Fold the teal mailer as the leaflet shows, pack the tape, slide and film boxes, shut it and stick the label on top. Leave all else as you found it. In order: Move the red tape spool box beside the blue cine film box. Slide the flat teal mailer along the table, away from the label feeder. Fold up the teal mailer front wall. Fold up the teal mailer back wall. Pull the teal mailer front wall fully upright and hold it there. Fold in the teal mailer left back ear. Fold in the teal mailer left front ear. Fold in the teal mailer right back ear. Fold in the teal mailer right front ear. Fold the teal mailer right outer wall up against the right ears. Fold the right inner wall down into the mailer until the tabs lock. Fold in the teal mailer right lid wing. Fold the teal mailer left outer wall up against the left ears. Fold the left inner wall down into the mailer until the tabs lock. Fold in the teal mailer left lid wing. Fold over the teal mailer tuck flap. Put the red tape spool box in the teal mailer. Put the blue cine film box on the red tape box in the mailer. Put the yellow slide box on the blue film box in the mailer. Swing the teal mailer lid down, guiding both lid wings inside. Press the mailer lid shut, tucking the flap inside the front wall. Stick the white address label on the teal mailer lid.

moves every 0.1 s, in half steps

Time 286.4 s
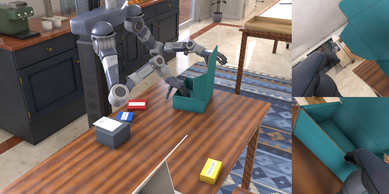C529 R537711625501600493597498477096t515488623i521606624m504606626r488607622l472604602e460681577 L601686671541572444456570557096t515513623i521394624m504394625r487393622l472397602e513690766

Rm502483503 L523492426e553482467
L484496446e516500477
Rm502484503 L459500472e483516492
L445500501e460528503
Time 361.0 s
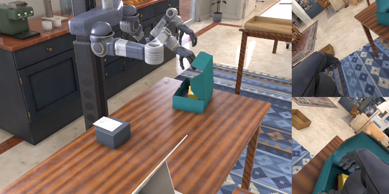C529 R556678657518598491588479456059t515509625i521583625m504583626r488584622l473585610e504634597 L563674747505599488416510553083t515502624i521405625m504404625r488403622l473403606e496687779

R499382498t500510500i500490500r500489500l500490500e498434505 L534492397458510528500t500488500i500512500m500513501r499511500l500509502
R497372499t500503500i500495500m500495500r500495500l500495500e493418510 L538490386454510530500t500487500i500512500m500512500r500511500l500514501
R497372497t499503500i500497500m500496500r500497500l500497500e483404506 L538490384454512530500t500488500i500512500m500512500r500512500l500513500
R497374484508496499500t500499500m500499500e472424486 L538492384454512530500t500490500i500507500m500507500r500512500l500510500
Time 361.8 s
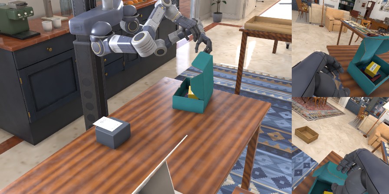C529 R557630643523596518591485462030t515524624i521569625m504570625r488572622l473574609e489622580 L580669694456559432421512561037t515480624i521429625m504429625r487428622l473426609e518684759

R497498357569474482500t500498500m500501500 L538496380454510530500t500497500i500501500m500501500
R497506358568474480500e401662457 L538496384454510530500t500493499i500504500m500502500
R500508359570474479500e422640492 L536498389454510530500t500502501i500499501m500499501
R501510361570474479500 L530500405461508524500i500498500m500499500
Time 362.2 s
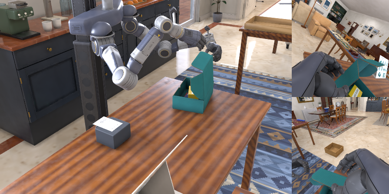C529 R557629617526574562596489472033t515523624i521570625m504571625r488572622l473574609e468656568 L587667671442526423423514563028t515474624i521432625m504430625r487428622l473426609e526681742

R503514365566474481500 L522500427471504518500
R501518377562474483500 L510500460484502509500
R502522389559476484500
R503546409549480487500
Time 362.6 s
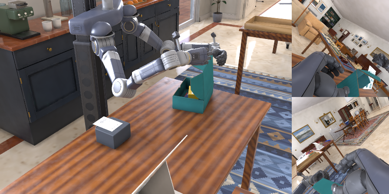C529 R557631589518530594598487485033t515523624i521570625m504571625r488572622l473574609e468668573 L591666657437505423424517563033t515477624i521429625m504429625r487428622l473426609e529678733

R501584429537484490500 L498500505500498500500
R502614455524490494500
R501626482512496497500e504520514
R499616498
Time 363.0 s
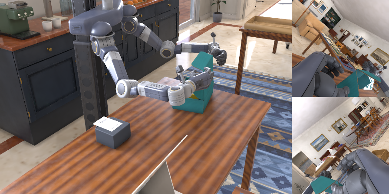C529 R558652575509504599598483492033t515523624i521570625m504571625r488572622l473574609e471672577 L591666658438505422424517562033t515477624i521429625m504429625r487428622l473426609e529678733

R496594502
R498560505
hold
R499504503
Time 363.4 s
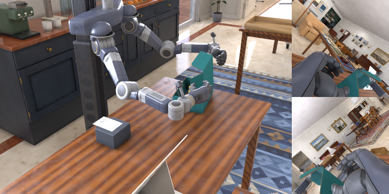C529 R558666575509504599598483491033t515523624i521570625m504571625r488572622l473574609e471675579 L591666658438505422424517562033t515477624i521429625m504429625r487428622l473426609e529678733

hold
hold
hold
hold
R495498502 L495500502
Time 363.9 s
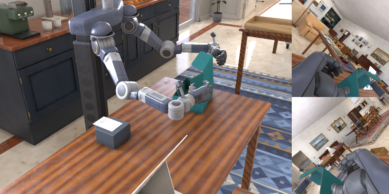C529 R558666576509505599598483491033t515523624i521570625m504571625r488572622l473574609e471675579 L591666658438505422424517562033t515477624i521429625m504429625r487428622l473426609e529678733

L495498502
hold
hold
R511500528 L488502474
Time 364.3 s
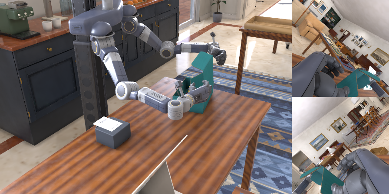C529 R557666576510505599598483491033t515523624i521570625m504571625r488572622l473574609e471675579 L591665657438505422424517562033t515477624i521429625m504429625r487428622l473426609e529679734

R522500554 L479502448
R522500558 L476500447
R517500547 L479500459
R512500541 L479500463e496504491
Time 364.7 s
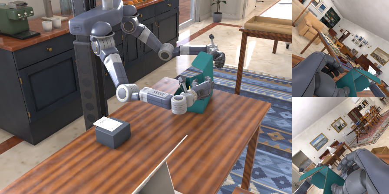C529 R562665586509505599598483492033t515522624i521570625m504571625r488572622l473574609e471681584 L587665648437505422424517562034t515477625i521429625m504429625r487428622l473426609e527681729

R508502538498500496500 L479502468498500496500e497506493
R493506532494500487500 L472506486494500487500
R474510525490500478500t500501500 L465510505490500478500
R463510519488500473500 L463512515488500473500
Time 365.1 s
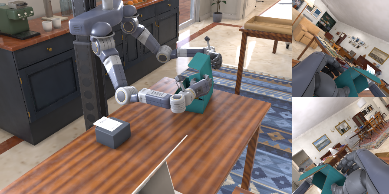C529 R559667593510509599596472493033t516523624i521570625m504571625r488572622l473574609e469686587 L580667644438509422427529562034t516477624i521429625m504429625r487428622l473426609e523685729

R464512516489500470500t499501501e479520512 L463514515489500470500
R467514515489500470500 L466516513489500470500t499500500
R471516513489500470500t500503500i500499500r500495500l500495500 L469516514487500471500
R473518512489500470500t500506499i500497500m500499500 L470518511487500471500i500501500
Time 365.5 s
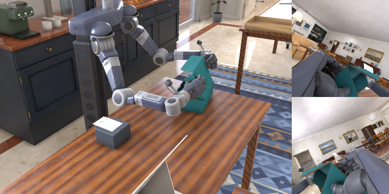C529 R553670595513514598588453495032t515524625i521571625m504571625r488570622l473572609e464690591 L574670647441515421434547558034t515477624i521428625m504429625r487428622l473426609e518690730

R473520514487498471500 L472520511487500471500
R475522513487498471500i500496500m500497500r500497500l500497500 L472522511487500471500i500502500
R476524511489500472500t499502499m500498500 L474524512489500472500i500503500
R476526511489500472500t499501500i500497500 L476526511489500472500
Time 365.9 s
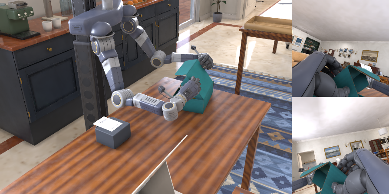C529 R548675597517520596574433501029t516526624i521570626m504569625r488566622l473567609e463693594 L568675649445521419448567553034t515478625i521429626m504429625r487428622l473426609e514694730

R477526508487500471500t499500500 L478526510487500471500
R479528507487500471500i500498499 L480528509487500471500
R481526506490500474500i500499499 L484526509490500474500
R486518504494500483500t500499500 L490516507494500483500t499498499
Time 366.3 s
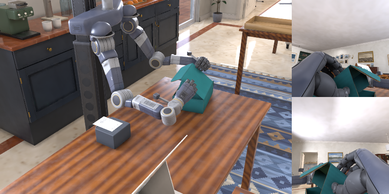C529 R544680599521524595559419507029t515525624i521570625m504569625r487566622l473567609e462695596 L565680651450525417463580547035t515478625i521429626m504429625r487428622l473426609e511695729

Rm500501500
L498502501
Ri500499500
hold
hold
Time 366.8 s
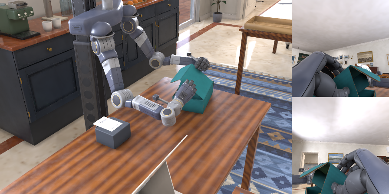C529 R543680598522524595558419508031t515525624i521570625m504570625r487566622l473567609e462695596 L565680651450525417464581546034t515478624i521429626m504429625r487428622l473426609e511696729

Lt499497500i500502499
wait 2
R494482483t500498500i500501500m500501500r500501500l499501500 Lt499507500i501491500m500491500r500491500l500492500
R488460464498500501500t500492501i500507501m500507501r500509500l499510501 Lt499517500i501482500m500484500r500487500l500484500
R482446460492504506500t500486500i500514500m500514500r500514500l500516501 L497502499t500519500i500481499m500487500r500487500
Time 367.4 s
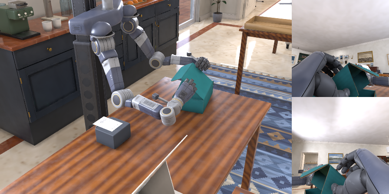C529 R543678596522525595558419508033t515523624i521571625m504571625r487567622l472568609e463693594 L565680651450525417464581546043t514481624i521424625m504423625r487423622l473421610e511695729

R477442473484510514500t500485500i500514500m500515500r500517499l500516500e478492475 Lt500515499i500487499l500494499
R475446503474520520500r500512499l501510499e459506488 Lt501509499i500493499
R475454531466526526500m500504500r500507500l500506499 Li500501500
R476458548459528532500r500503500 Lt501493501i499507501m500502500r500504500l499503499
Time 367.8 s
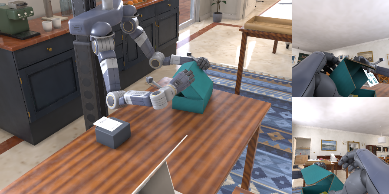C529 R539667592527542587568428513064t515508625i521586626m504587625r487585621l473587610e455694591 L565680651450525417464581546075t515500624i522406624m504413625r487413622l473414610e511695729

R475456555453532537500 Lt501481501i499512502m500504500l499502499
R482462561452534539500 Lt501471498i499516500m500507499
R492476565452534539500 Lt501472497i500517500m500508499
R506494567453532537500 Lt501481497i500515499m500508500r500502500l500501500
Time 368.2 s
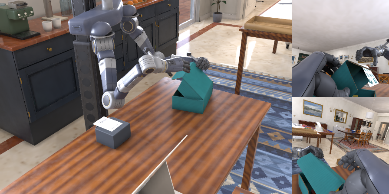C529 R534660605527579555591460513065t515507624i521586626m504587625r487587622l472589609e452691586 L565680651450525417464581546042t516475623i521419625m504419624r487417622l472416609e511695729

R519512571457530535500 Lt500493499i500511499m500508500r500510500l500510500
R529524573457530535500 Lt500500501m500507500r500512500l500511500
R533528573457532535500 Lt499504501i500506499r500510499l500510500
R532528567459530532500 Lr500506499l500506500
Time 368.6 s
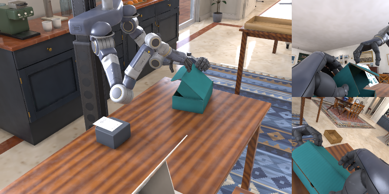C529 R539664619511597520599488500065t515507624i521587626m504587625r487587622l472589609e466678579 L565680651450525417464581546032t516473623i521425625m504427625r487429622l472427609e511695729

R532532556465526525500e595426507 Li500503500m500502500r500504500
R529534540475518518500 L503498512t500503500
R522536519488508508500 L517492532r500501500
R513530505496502502500 L532484541505502491500r500501500l500501500
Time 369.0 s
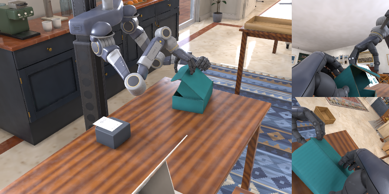C529 R546671626499600500599501488065t515507624i521587626m504587625r487587622l472589609e480668581 L567680654450525417464581546033t515476623i521427625m504429625r487432622l473430609e512695730

R504516500 L538478527518504472500t500506501i500497500m500496500r500492500l500492500e559450519
L544476504530504454500t500514501i500488500m500487500r501488500l500483500
L544478485538504443500t500515501i500486501m500485501r500483500l500482500
L540480471542506437500i500490500r500488500
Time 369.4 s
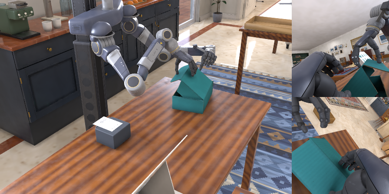C529 R546673626499600500599501487065t515507624i521587626m504587625r487587622l472589609e480669582 L575676657457549424485579560051t515486624i521420625m504420625r488423622l472417610e526682733

L536482468545506434500m500496500
L535484466545504434500
L535486466544504436500
R498504501 L535488466544504436500
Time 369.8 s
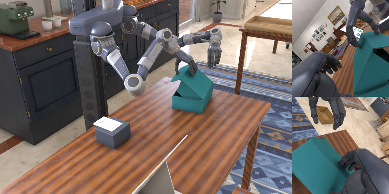C529 R546673626499600500599500488066t515507624i521587626m504587625r487587622l472589609e480669582 L586674650493588453524548585065t515493625i521413625m504413625r487413622l472411609e536666729

L535490466543504435500
Ri500499499 L529500458538506439500e515446471
L521518440534504449500e507456457
L510540425524502465500e499472444
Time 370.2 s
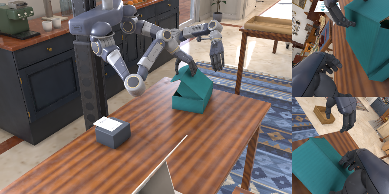C529 R546673626499600500599501488066t515507624i521587625m504587625r487587622l472589609e480669582 L595675641532593480540506592065t515493625i521413625m504413625r487413622l472411609e539655722

Ri500498500 L499554419510502482500
L490564424502500495500
Ri500498501 L484568435
R500506500501500497500 L480568452
